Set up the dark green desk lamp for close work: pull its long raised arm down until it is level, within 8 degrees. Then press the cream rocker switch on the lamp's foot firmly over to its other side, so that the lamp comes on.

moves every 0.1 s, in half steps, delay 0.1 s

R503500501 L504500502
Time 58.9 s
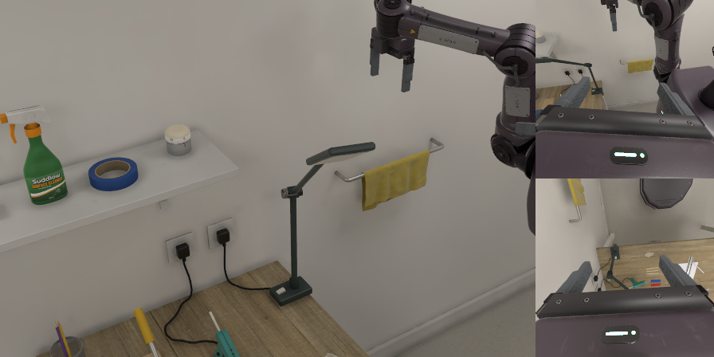C532 R571671626500600500550500414110e632634581 L627649524466538586594510533110e690684437

R501500502502498496500
R496502501505496489496 L501498502
R488504501509494482500
R485504503513492477494
R482504502515492473500e454530471
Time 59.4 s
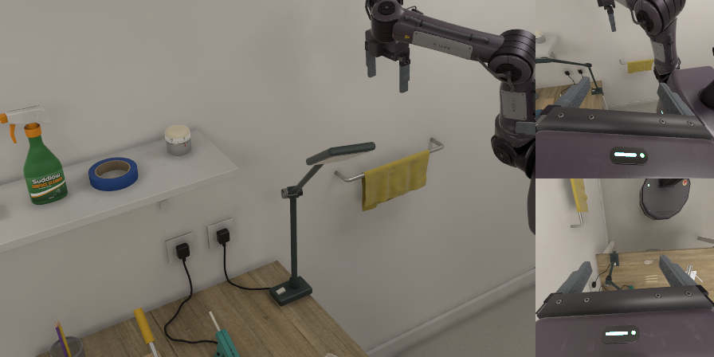C532 R569671626510599505554499416110e628636578 L627649524466538586594510533110e689684437

R481504504516490470496e455530477
R479506505517488472500e455530480
R478506507518486473500e455534480
R476508507518484473500e456536482
R471512508519484475494
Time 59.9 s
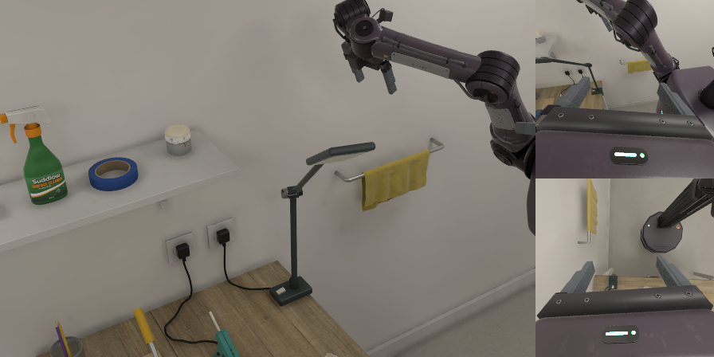C532 R563673627536591523562496422100e616644572 L626649524466538586594510533110e689684437

R465516509520480479500 L503500501
R462520511520476484497
R459526511519472489500
R455530512518468495496
R455534512516468502500
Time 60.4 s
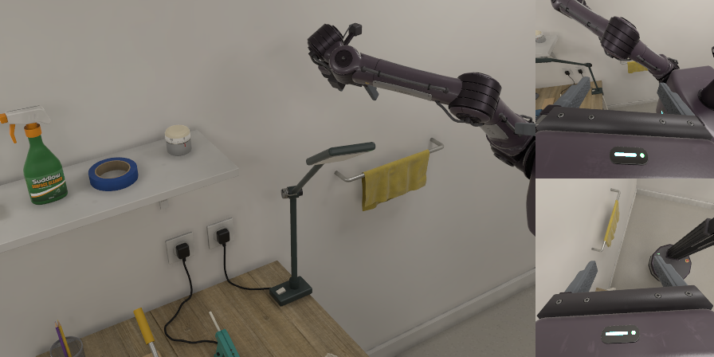C532 R551679630542577548577498437087e607654567 L626649524466538586594510533110e690684437

R454538510510468508497
R451540507506466513500
R451542507502468518497
R453542503500470522500
R457540498497472524497
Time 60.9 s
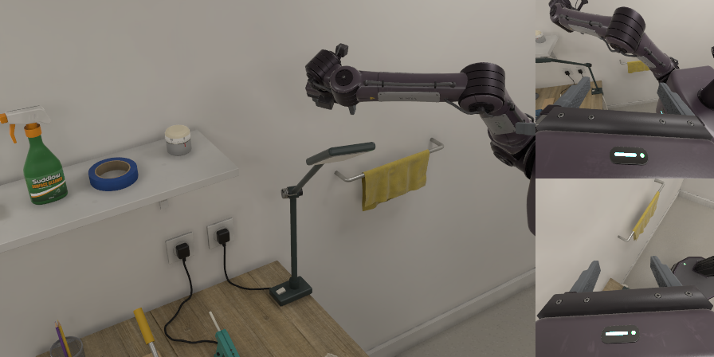C532 R537690632517576563592511463081e611649569 L627649524466538586594510533110e690684437

R461538495492472524500
R462536494491474526497e531464542
R464534490488476525500e530472533
R468532485486476526497e527476530
R471530486485478527500e527480525
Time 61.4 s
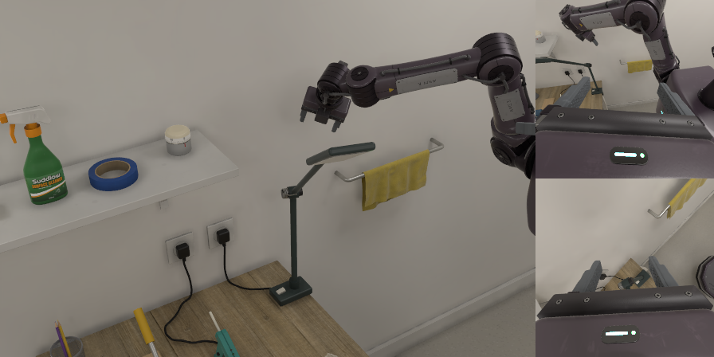C532 R526701629483580557594531484072e620638581 L627649524466538586594510533110e690684437

R474530484484480526497e521486520
R476528482481480525500e518488516
R478526481478480525497e515490514
R481524479477482523500e511494512
R485522479477482523497e507496510
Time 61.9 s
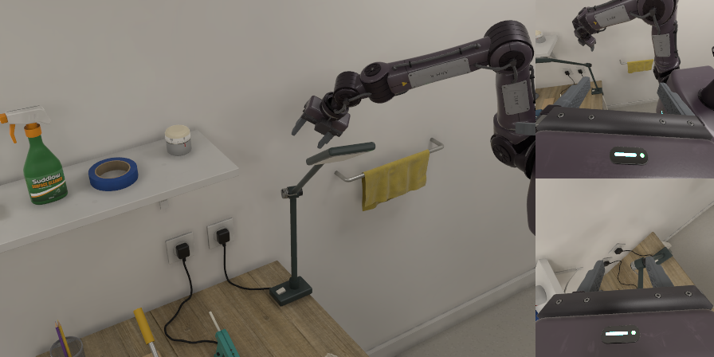C532 R519709624454581537586551494066e627634586 L627649524466538586594510533110e690684437

R487518477476482521500e503496512
R490516475474484518497e498496518
R495516475471484515500e493498522
R495512475470484513497e489500520
R496510473469484511500e481502518
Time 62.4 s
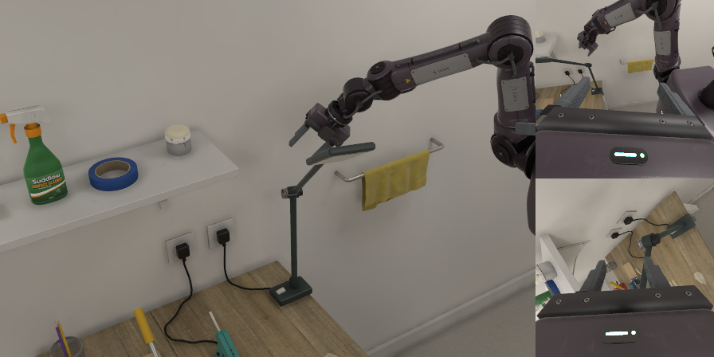C532 R515714617436577509576564493057e629632590 L627649524466538586594510533110e690684437

R501508473467484508497e476504519
R505508472467484505500e473506521
R504506471468484503497e469508521
R506504469467484501500e464510522
R510502469466484499500e461512521
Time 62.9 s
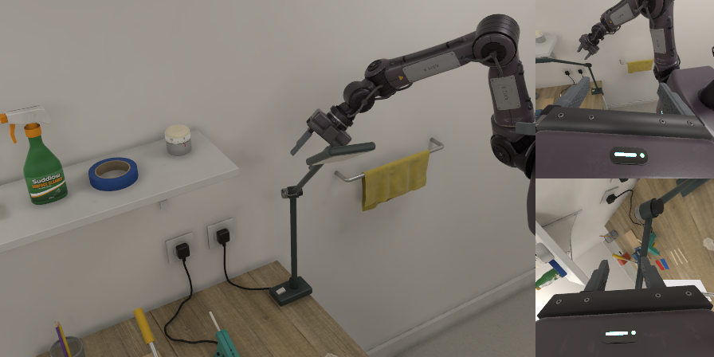C532 R515716609433570476574565483051e624633596 L627649524466538586594510533110e690684437

R512498468466484499500e460516520
R515494468467484498500e460518520
R517494469466486496500e460518523
R517492469464486498500e467516537
R513496462467486498500e473516550
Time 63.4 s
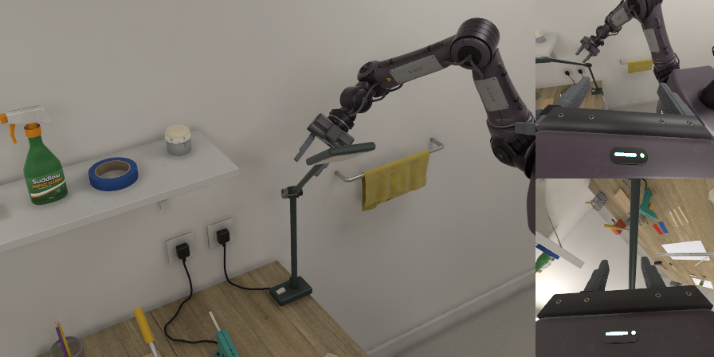C532 R518716600440559446578557474051e614637601 L626649524466538586594510533110e690684437

R505502453468486500500
R494510448476490500500
R481520450
R476522458
R479518466500500500500
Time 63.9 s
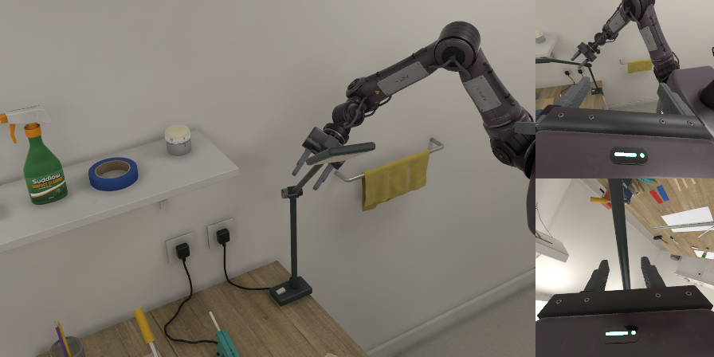C532 R515719588445547431581550470051e607641610 L626649524466538586594510533110e690684437

R488510482
R498504494
hold
hold
hold
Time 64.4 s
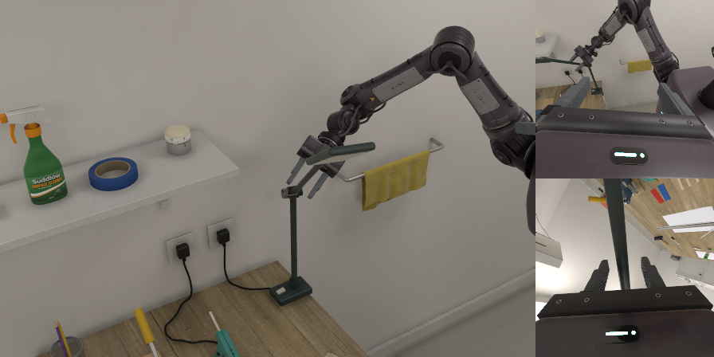C532 R513721584445547431581550470051e604643608 L627649524466538586594510533110e690684437

hold
R503498501
R504496499
hold
hold
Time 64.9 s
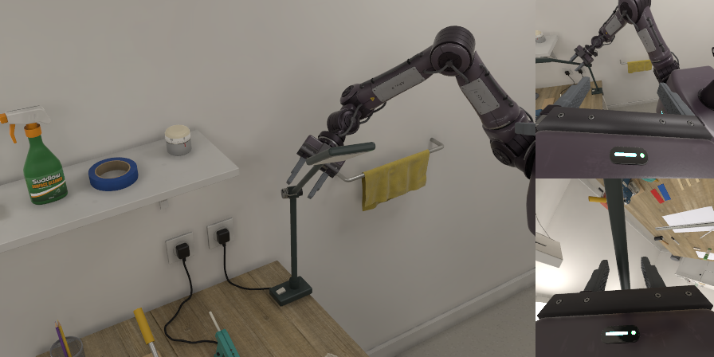C532 R513721584445547431581550470051e604643608 L626649524466538586594510533110e690684437

hold
hold
R503498501500500500460
R503498501500500500460
R503498501500500500460
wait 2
R504498499500500500464
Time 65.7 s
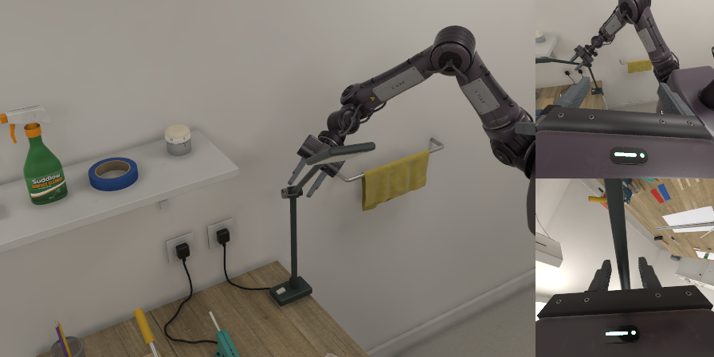C532 R513721584445547431581550470036e604643608 L626649524466538586594510533110e690684437

hold
hold
hold
R504498499
R504500499501500502500
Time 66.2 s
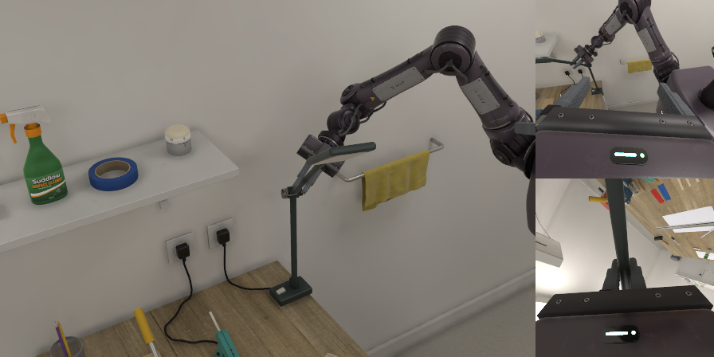C532 R513721584445547431581550470014e604643608 L626649524466538586594510533110e690684437

R505508494507500503500
R507518488515500504500e495504453
R509530482521500505500e494508427
R509538477529500507500e498510419
R509548477533500506500e501516410
R507552478534500508500e503524401
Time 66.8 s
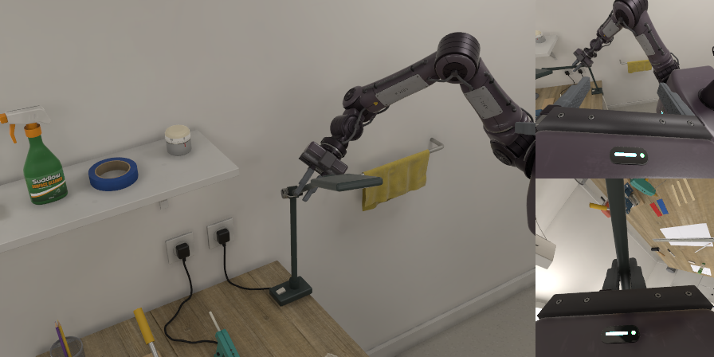C532 R513726581443554438579557478014e604644595 L626649524466538586594510533110e690684437

R509556482536498507500e506528406
R507558486536498507500
R507558488536500507500
R504554492533500506500
R504548495528500505500
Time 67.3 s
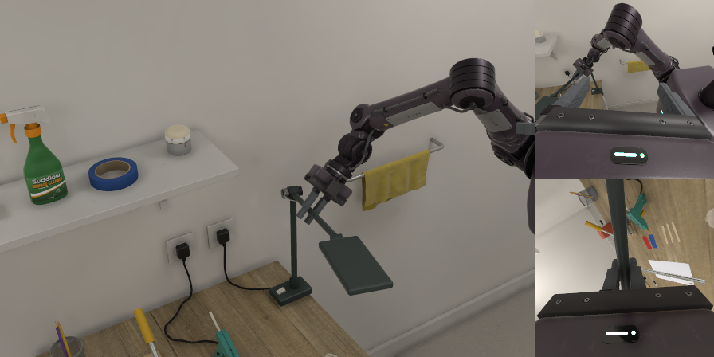C532 R514740577438567459574567498014e607650572 L627649524466538586594510533110e690684437

R503542498525498505500e507520468
R504534499518498502500e504514481
R504524499513500501530e502512484
Re499508488
hold
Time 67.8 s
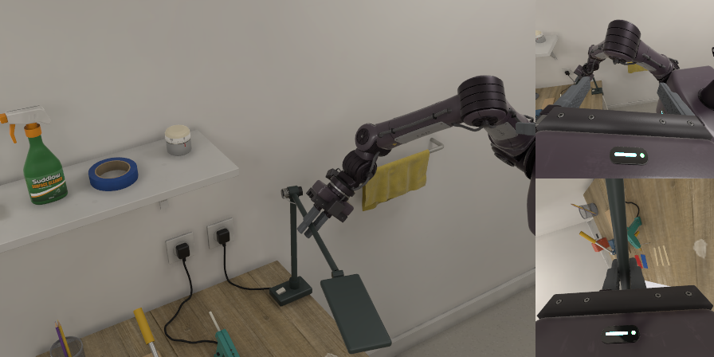C532 R514749577435571473571570512014e610654563 L627649524466538586594510533110e690684437

hold
hold
hold
hold
hold
